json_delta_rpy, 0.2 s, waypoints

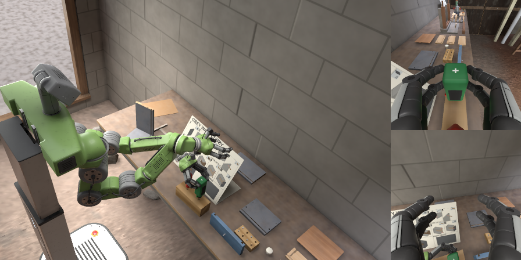R 597 -411 1249, 89 -16 -42, -18 -98 0, 84, tips 19 -50 147, 18 50 146, -18 50 147, -18 -49 147. L 528 -384 1002, 5 -89 -46, -100 -5 0, 39, tips 18 26 147, 18 -29 146, -18 -28 147, -18 28 146. Base. Camera -281 -1110 2340, 52 52 -67, 76 -65 8

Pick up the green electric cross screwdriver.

{"right": {"grip": 0.67, "thumb": {"thumb_x": 0.0, "thumb_y": 0.1, "thumb_z": 0.0}, "index": {"index_x": 0.0, "index_y": 0.3, "index_z": 0.3}, "middle": {"middle_x": 0.0, "middle_y": 0.3, "middle_z": 0.0}, "ring": {"ring_x": 0.0, "ring_y": -0.3, "ring_z": 0.0}}, "left": {"position": {"x": 0.1, "y": -0.1, "z": -0.1}, "grip": 0.19, "thumb": {"thumb_x": 0.0, "thumb_y": -3.0, "thumb_z": -1.0}, "index": {"index_x": 0.0, "index_y": 1.0, "index_z": 0.0}, "middle": {"middle_x": 0.0, "middle_y": 2.0, "middle_z": -1.0}, "ring": {"ring_x": 0.0, "ring_y": -1.0, "ring_z": 0.0}}, "base": {"forward": 0.0, "left": -0.1, "turn_left": 0.0}}
